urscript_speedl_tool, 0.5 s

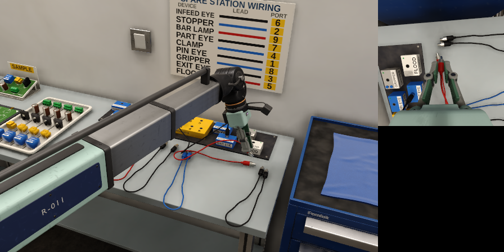R 193 672 996, 30 94 -13, -40 0 -91, 13. Base. Camera 753, 1 52 86, 100 -1 0

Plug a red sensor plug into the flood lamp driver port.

speedl(in_tool([0.000, -0.104, -0.007, 0.15, -1.23, 0.66]), a=5)
rq_move(255)
set_base([0.000, 0.000, 0.000])
